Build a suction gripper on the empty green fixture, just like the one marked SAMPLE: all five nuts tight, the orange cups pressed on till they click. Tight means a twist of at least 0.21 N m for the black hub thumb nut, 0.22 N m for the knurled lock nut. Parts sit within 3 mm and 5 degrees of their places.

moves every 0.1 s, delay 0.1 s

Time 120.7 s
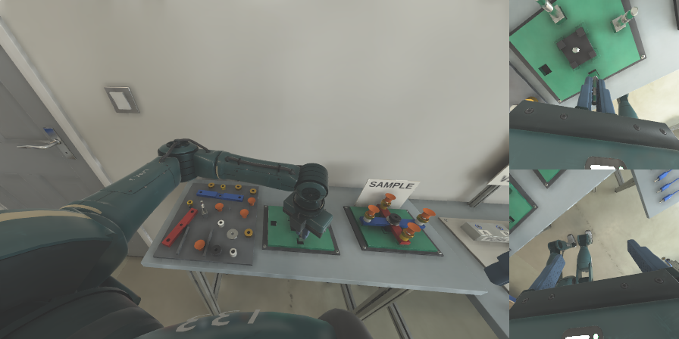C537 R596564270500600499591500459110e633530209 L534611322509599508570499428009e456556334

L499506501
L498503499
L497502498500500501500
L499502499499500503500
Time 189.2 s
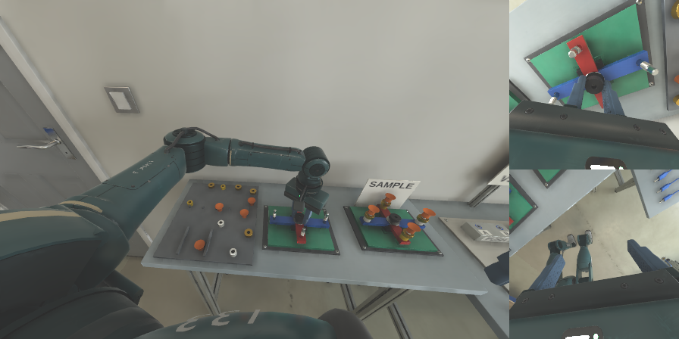C537 R596564270500600499591500459110e633530209 L536612337499600499438501579029e462548335

L499500500500527499500
L500500500500509500500
hold
hold
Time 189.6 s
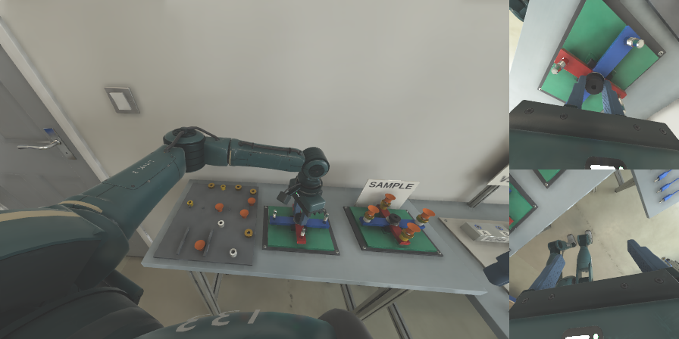C537 R596564270500600499591500459110e633530209 L536613336500600499467501594028e461548335

L500500501500501500512
hold
L500500500500501500500
hold
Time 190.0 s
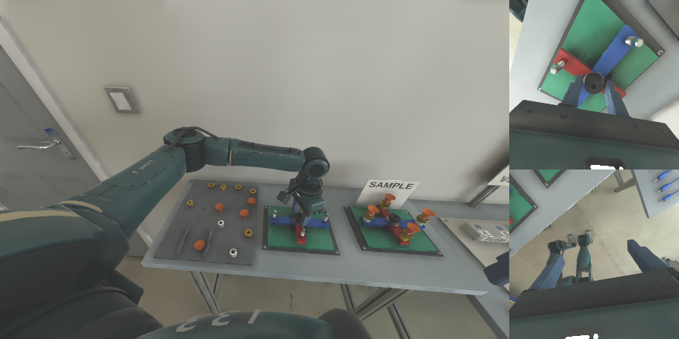C537 R596564270500600499591500459110e633530209 L536613337500600499467501595040e461548335

hold
hold
L499491499500498500500
L495481498500494500500
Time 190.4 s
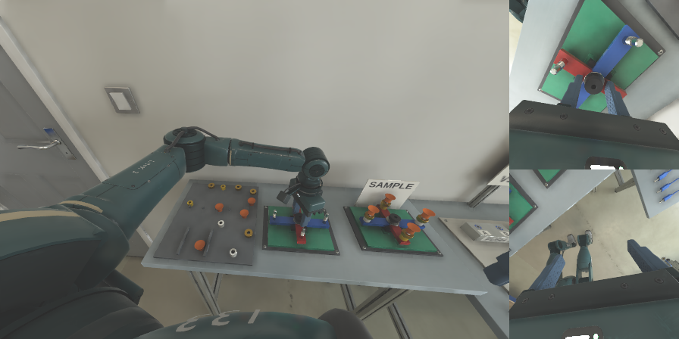C537 R596564270500600499591500459110e633530209 L535612336500600499468501595040e461548335

L482475493500486500500
L469476486500477500500e469484504
Re500501500 L459482481500469500500e460488502
L453491479499464501490e455494499
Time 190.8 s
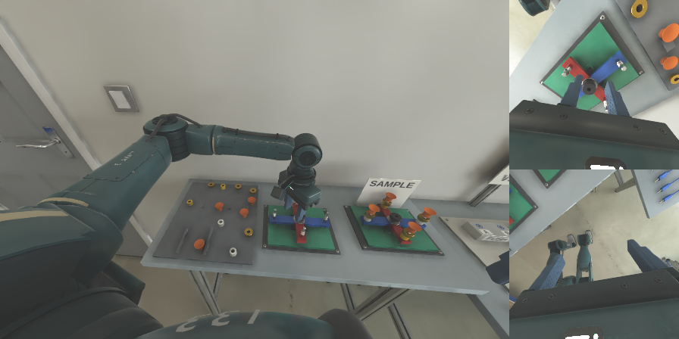C537 R596563270499600499591500459110e633529209 L526600332500600500444501583040e453541336

L450496478499460501500e453496496
L450501477499458501500
L451505478500458501500
L452510478500460501500
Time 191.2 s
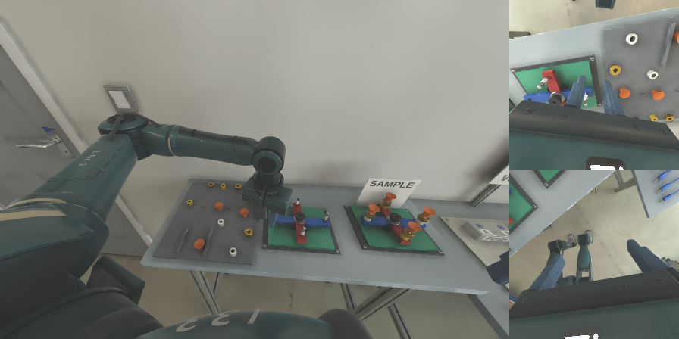C537 R596563270499600499591500459110e633530209 L505599322500600499407500537030e433540334

L455518480499465501500
L462524483499471500500
L474526488500478500500
L485525493500486501500
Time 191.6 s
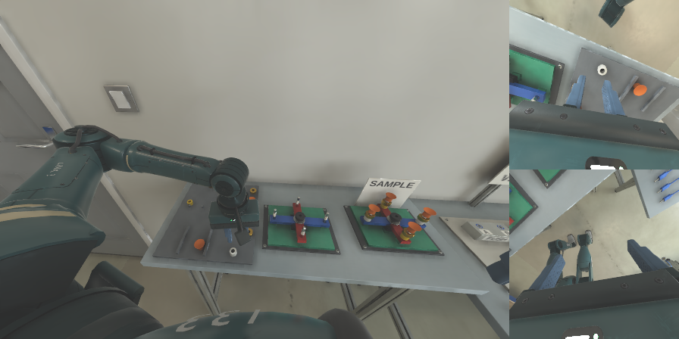C537 R596563270499600499591500459110e633530209 L486609314500600500401500484030e413546325

L494519497500493501500
L499512499
L500506500
hold
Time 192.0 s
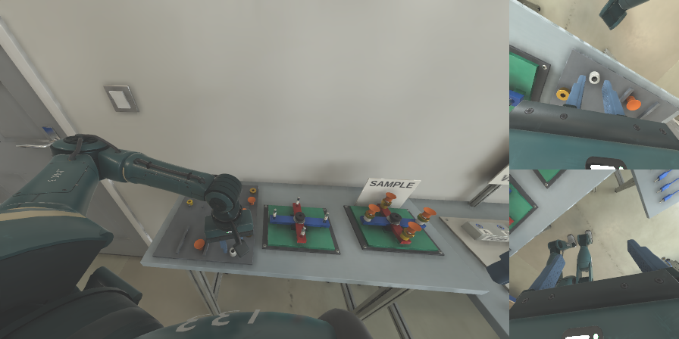C537 R596563270499600499591500459110e633530209 L485615313499600500402499478030e412548325

hold
hold
L500505499
L500510499
L500512500
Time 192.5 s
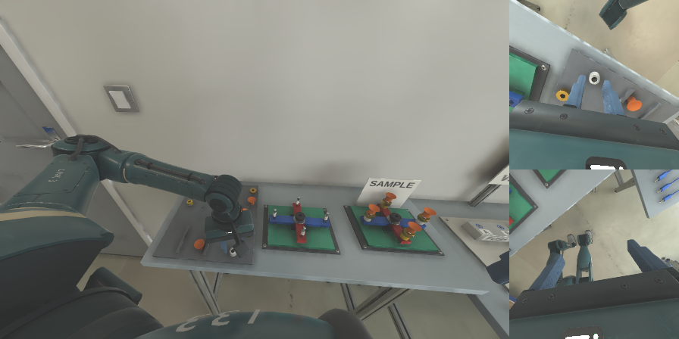C537 R596563270500600499591500459110e633530209 L484617313499600500402499478030e412549325

L500510500
L500508500
L500505500
hold
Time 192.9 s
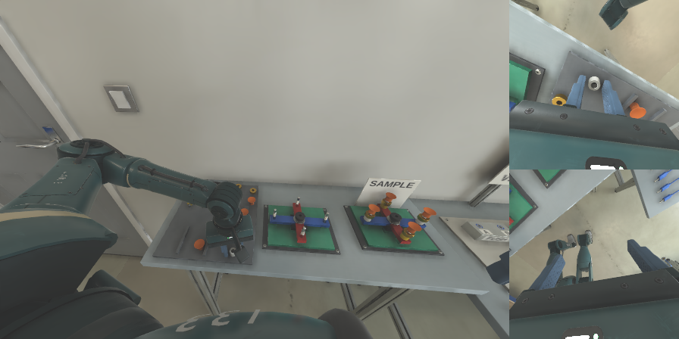C537 R596563270500600499591500459110e633530209 L485621313499600500402499478030e412551325

L500501500
L500500500500500500470
hold
hold
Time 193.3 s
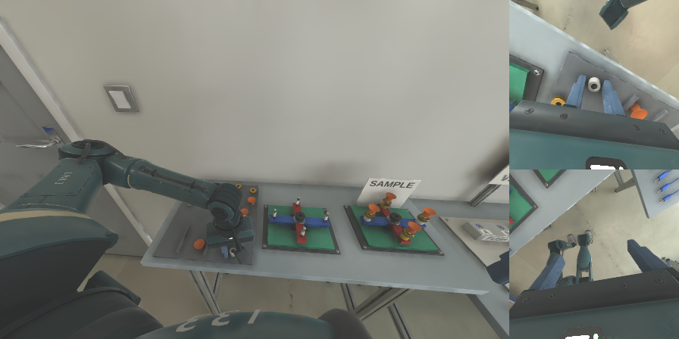C537 R596563270500600499591500459110e633530209 L484621313499600500402499478023e412551325

hold
hold
hold
L501490500500497500500
L503478501500494500500e500488502
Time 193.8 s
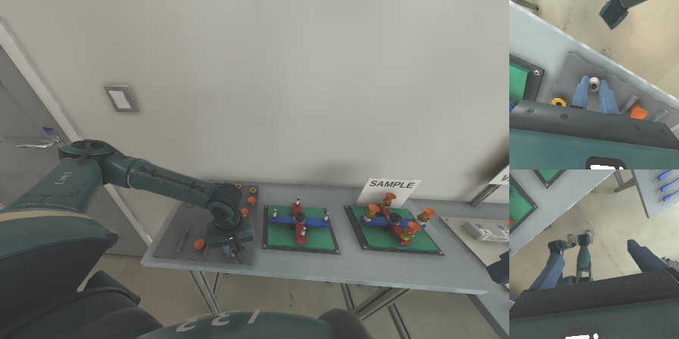C537 R596563270500600499591500459110e633530209 L485621313499600500402499478019e412551325

L512466504500489500500e509483507
L524460508500482500500
L535462511499475500500
L543468513499472500500
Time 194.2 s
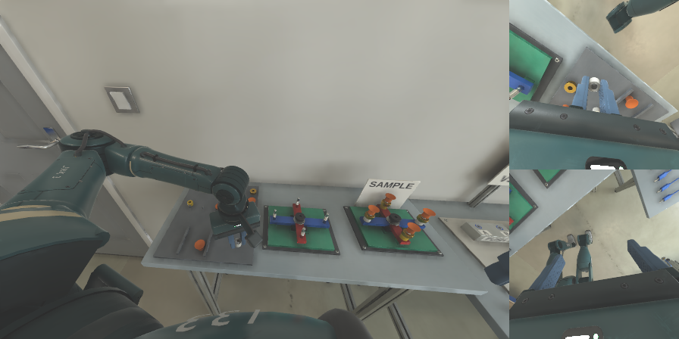C537 R596564270500600499591500459110e633530209 L490608315500600500408500461019e417546328

L549476515500469500500
L553484516501467500500
L555492517501465500500e552495509
L555497516500466499500e551495505
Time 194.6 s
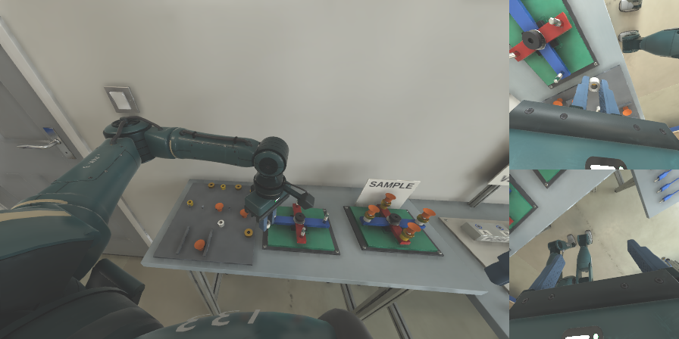C537 R596564270500600499591500459110e633530209 L514597322499600499440499420019e443542335

L555500517500467499500
L555501517501469499500
L554502517501472499500
L550504516501476499500
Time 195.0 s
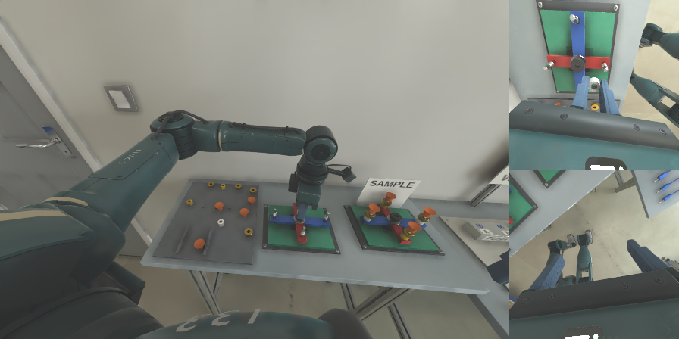C537 R596563270500600499591500459110e633529209 L535595329499600499480499402019e461540335

L543506514501482499500
L532507511501488500500
L518509507501494500500
L507511503501498499500
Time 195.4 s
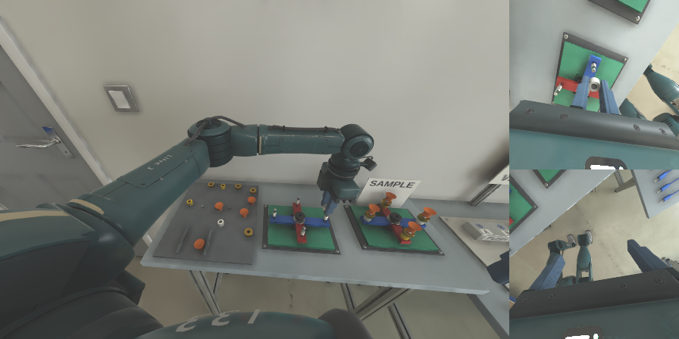C537 R596563270500600499591500459110e633529209 L555598335499600499510499400019e481542330

hold
L499502501
hold
hold
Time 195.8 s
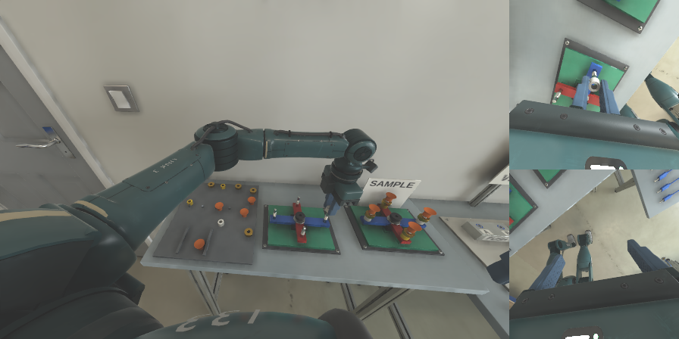C537 R596563270500600499591500459110e633529209 L556600335500600499510499401019e481543330

L500511501
L500522501
L501527500e503510498
L501525500
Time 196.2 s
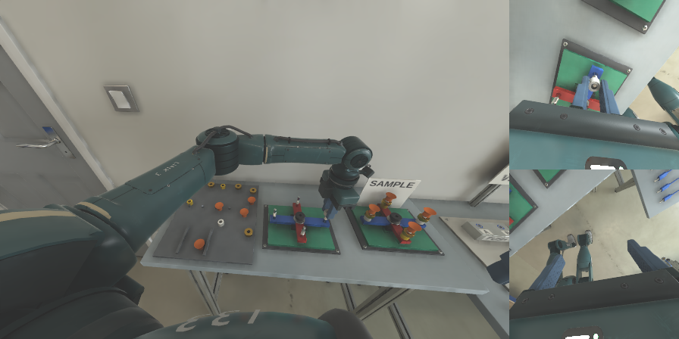C537 R596563270500600499591500459110e633530209 L556606335500600499510499401019e481546330

L500518500
L500512500
hold
hold
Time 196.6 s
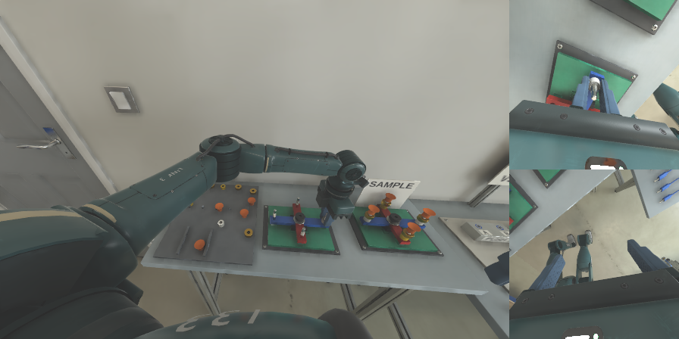C537 R596564270500600499591500459110e633530209 L556614335500600500510500401019e482550329

L500501500
hold
L500501500499500500511
hold
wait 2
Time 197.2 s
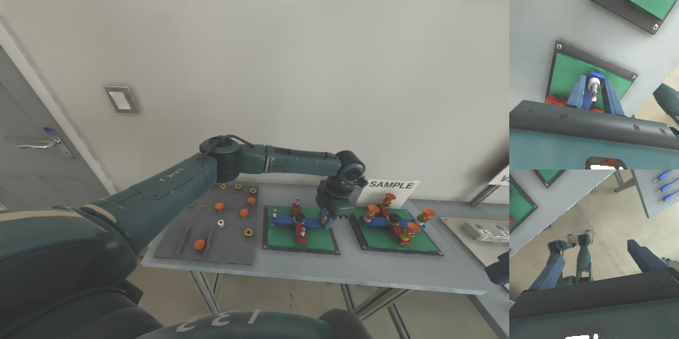C537 R596564270500600499591500459110e633530209 L556614335500600499510499401030e481550329

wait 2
L498489500500497500500
L493478499500493501500
L478471498500486501500
L463469496500479500500
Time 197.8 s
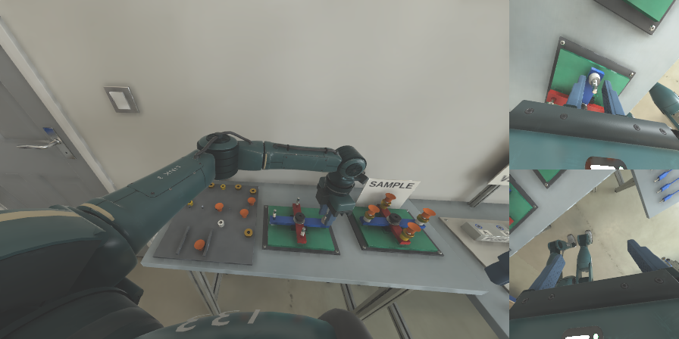C537 R596564270500600499591500459110e633530209 L554609335500600499515499401030e480548330

L451473496500472500500e450484515
Re500500500 L445481495500467500506
L442489493500464500500e444494507
L441494493499463500500
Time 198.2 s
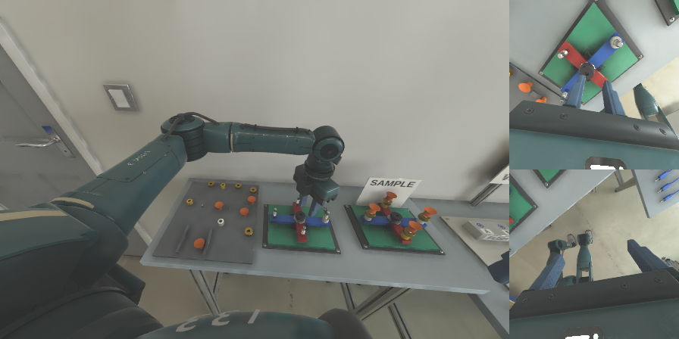C537 R596563270499600499591500459110e633529209 L535597333500600500552500415035e460541335

L442503494499463501500
L443510494499464501500
L447521494499467501500
L455530495499472501500
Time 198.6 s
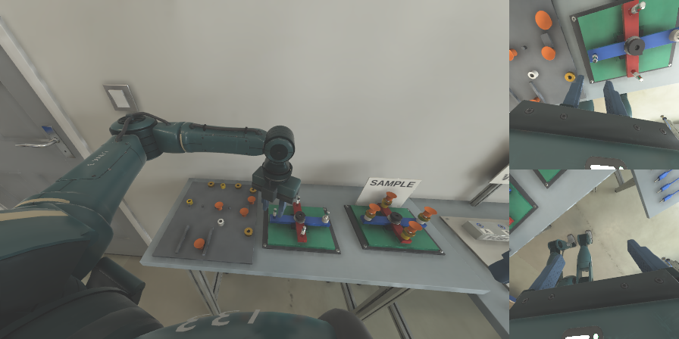C537 R596562270499600499591500459110e633529209 L507598330500600500592500461036e429543333

L469534497500479501500
L483531498500486500500e486509493
L493523499500492500500
L497515500
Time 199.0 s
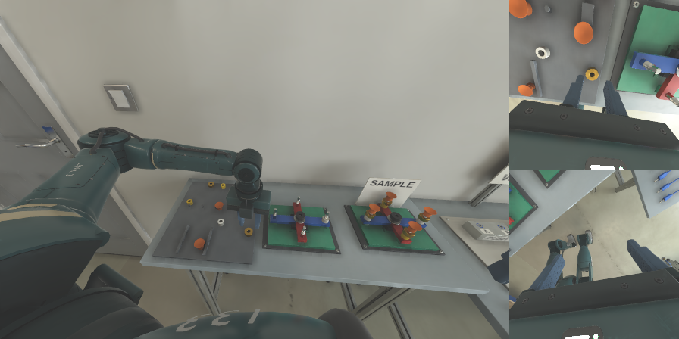C537 R596563270500600499591500459110e633530209 L495613328500600499599500489036e421549329

L500508499
hold
hold
hold
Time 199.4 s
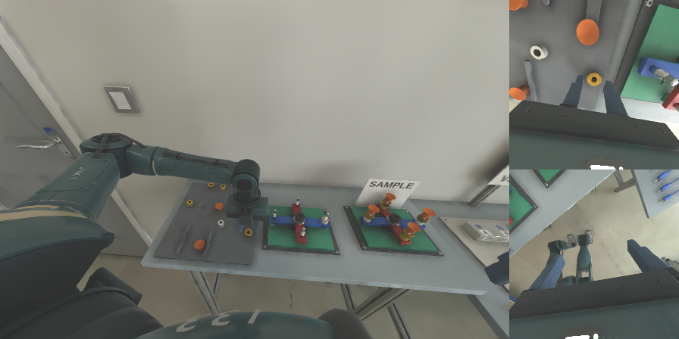C537 R596564270500600499591500459110e633530209 L495616328500600500599500490036e421550329

L500505500
L500510501
L500511500
L500510500
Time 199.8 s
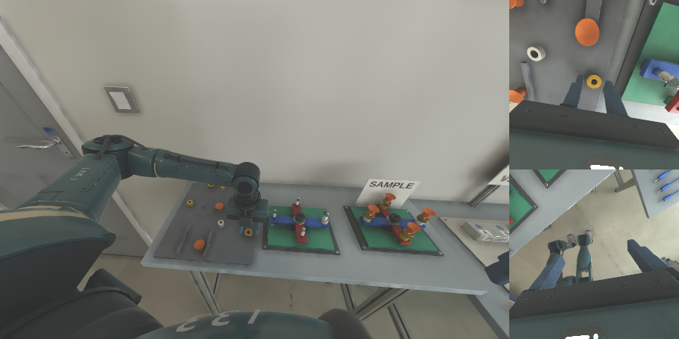C537 R596564270500600499591500459110e633530209 L495619328499600499599501490036e421551329

L500508500
L500505500
L500503501
hold
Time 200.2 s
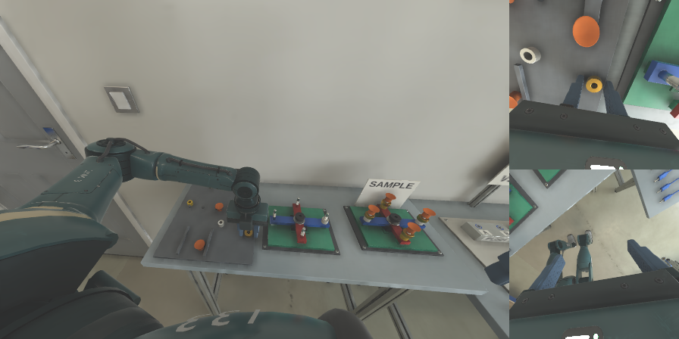C537 R596564270500600499591500459110e633530209 L495622328499600500599501490036e422552329

L500500500
L500499500500500500464
hold
L500500500
hold
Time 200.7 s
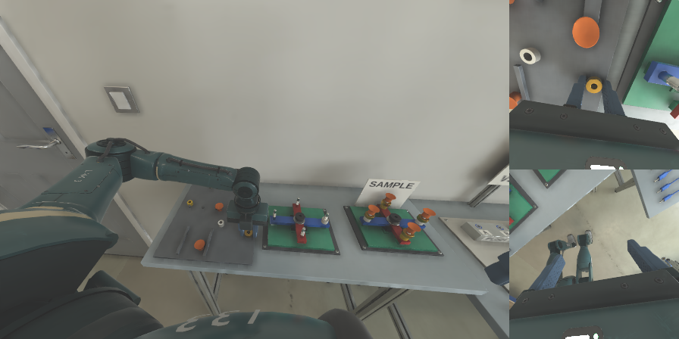C537 R596564270500600499591500459110e633530209 L495622328499600500599501490026e422552329

hold
hold
L501490500500497500500
L503478500500493500500
L513466501500486500500
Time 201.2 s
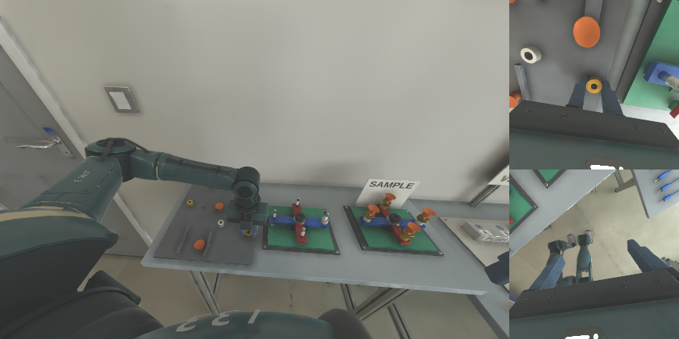C537 R596564270500600499591500459110e633530209 L495619328500600500600500493026e422551329

L524459503500477500500
L536461504500470500500e535486512
L545468504500465500500e544487512
L551476505500461500500e551490510
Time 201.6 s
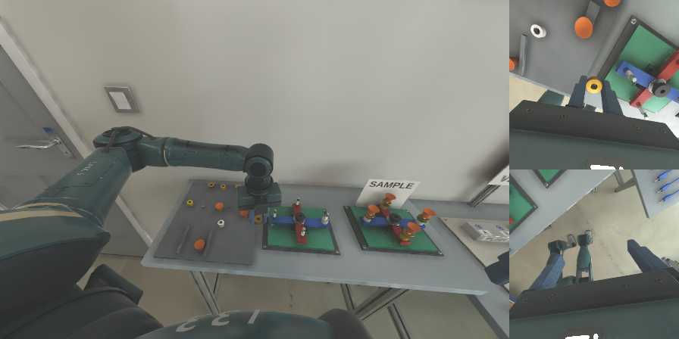C537 R596564270500600499591500459110e633530209 L507603330499600500595501530026e436546334

L554484506500460500500e553494506
L555492506500461500500e553495502
Re500500500 L557496506500461499500
L555500505501465499500
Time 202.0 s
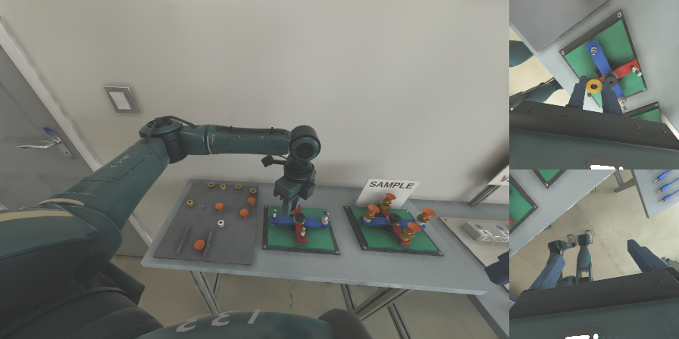C537 R596563270500600499591500459110e633529209 L528596332499600499567502574026e454542336

L551503505501470499500
L543507505501478499500
L534507505501486499500
L520509503501492499500
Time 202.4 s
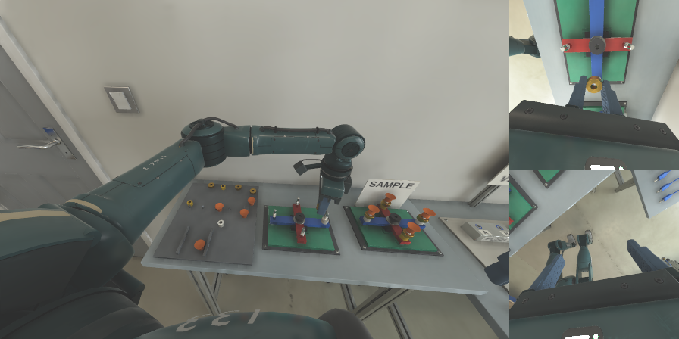C537 R596564270500600499591500459110e633530209 L552598335499600499526502597026e479543331

L507509501
L501506501
hold
L499501500
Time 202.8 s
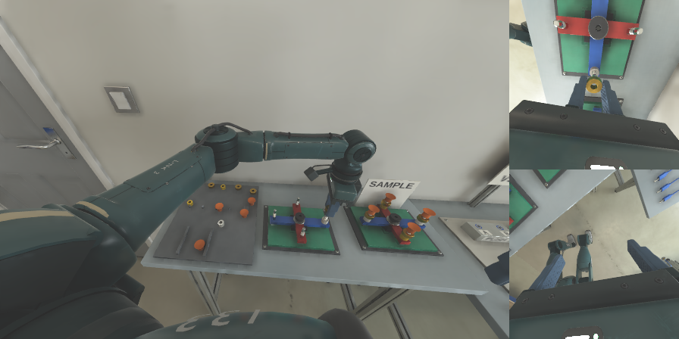C537 R596564270500600499591500459110e633530209 L556601335500600499521501598026e481545330

hold
L500501500
L500507500499500500500
L499514500
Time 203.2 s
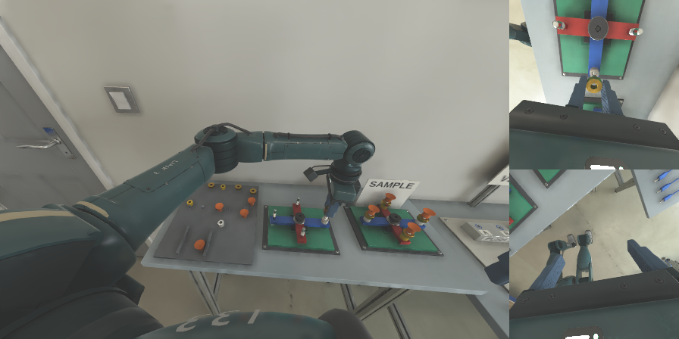C537 R596564270500600499591500459110e633530209 L556601335500600499521501598026e481546330

L499517500
L500516500
L500512500
L500508500
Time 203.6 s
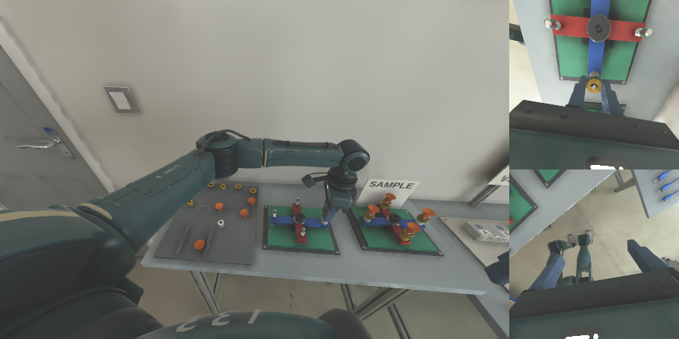C537 R596564270500600499591500459110e633530209 L555608335500600498521501598026e481549329

hold
hold
hold
L500502500500525500500
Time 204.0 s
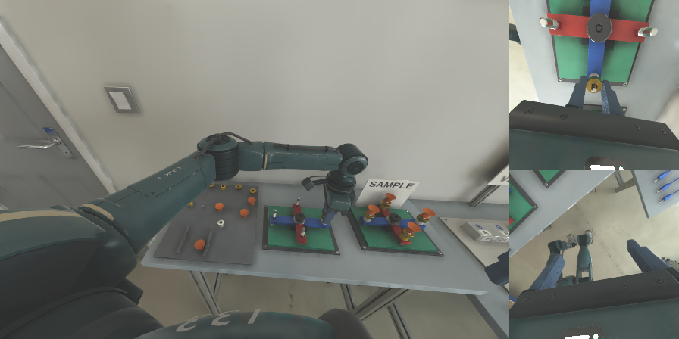C537 R596564270500600499591500459110e633530209 L555609335500600499521501598026e481550329

L500502500500550500500
L500502501500559500500e500498500
L499502501500559500500
L499502501500560500500
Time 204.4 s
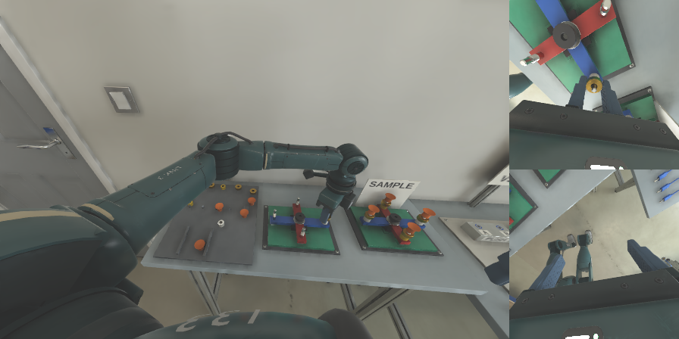C537 R596564270500600499591500459110e633530209 L555609335500600499585501552026e481549330

L500502501500560500500e500498500
L500502501500560500500
L500502501501559500500
L500502501501560500500e501499500
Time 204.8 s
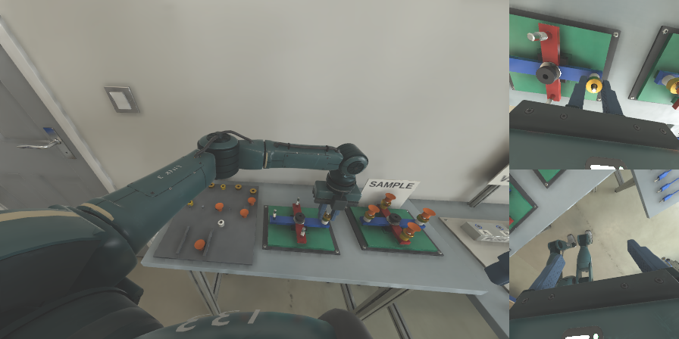C537 R596564270500600499591500459110e633530209 L556609335500600499597500477026e481548330

L500501501500560500500
L500501501500559500500
L500501501501559500500e500498500
L500501500501560500500
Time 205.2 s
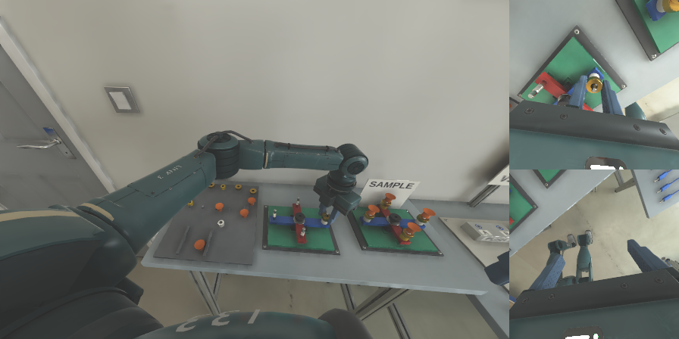C537 R596564270500600499591500459110e633530209 L556610335500600499532499405026e481548329

L500501500500560500500
L500501501500559500500e500499500
L500501501500559500500
L500501500501559500500
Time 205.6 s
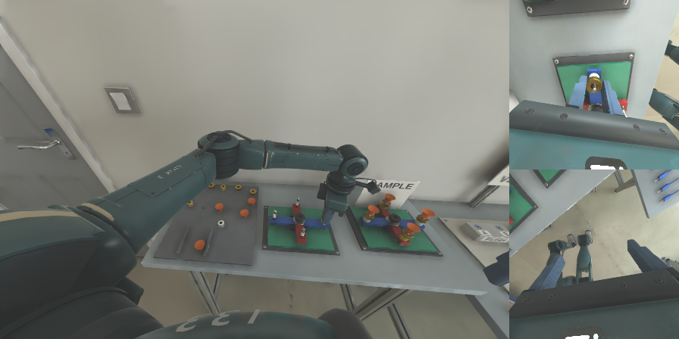C537 R596564270500600499591500459110e633530209 L556610335500600499445499417026e481548329

L500501500501558499500e500498501
L500501500500559500500
L500501500500559500500
L500501500500558500500e499499500
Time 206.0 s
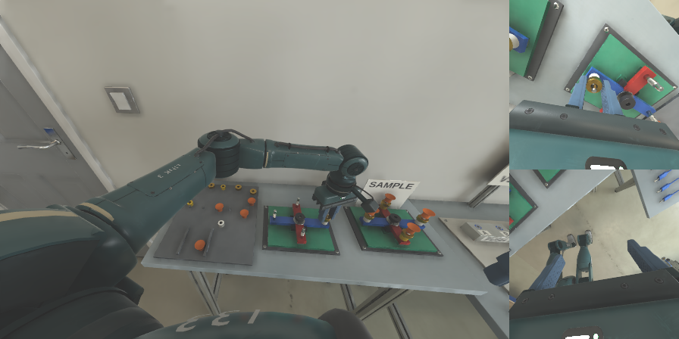C537 R596564270500600499591500459110e633530209 L556610335500600499400500491026e481548329

L499501500500559499500
L499501500500559500500
L500501500500560500500e501499500
L500501500500559500500
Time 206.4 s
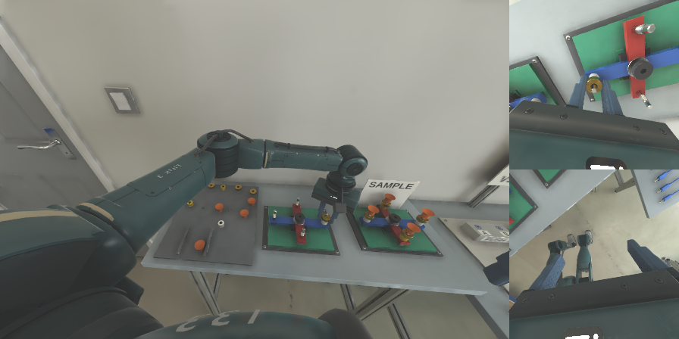C537 R596564270500600499591500459110e633530209 L555610335500600499430501572026e481547330

L500501500500551500510
L500501500500509500500e500498500
L500501500500465500500
L500499500500445500500
